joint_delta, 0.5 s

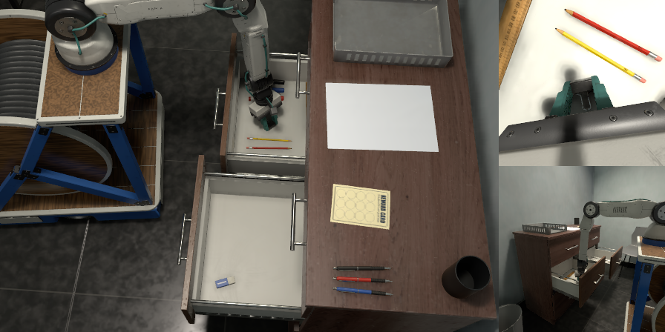R joints -4 83 93 71 -18 -14, 787 -57 400, 20 -28 -94, -81 -59 0, 33. Camera 649 -1037 2155, 3 42 -91, 100 -5 1

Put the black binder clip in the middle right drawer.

R527386601511516435467
